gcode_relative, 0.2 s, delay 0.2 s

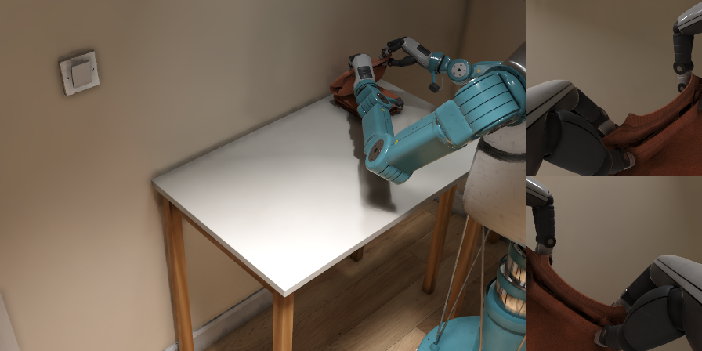R 679 -126 147, 78 38 -50, 48 16 86, 2, tips 13 34 126, 17 51 126, 1 51 127. L 678 -14 146, 77 -40 -50, -47 18 -87, 1, tips 15 -35 125, 19 -53 126, 3 -49 127. Base. Camera -592 1230 1097, 65 -47 -60, -59 -81 0

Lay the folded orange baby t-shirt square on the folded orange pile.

T1 G91 G1 X-8.7 Y-0.1 Z-7.8 A0.0 B0.0 C0.0 S0.0
T2 G91 G1 X-8.9 Y-0.8 Z-8.0 A0.0 B0.4 C0.1 S0.0
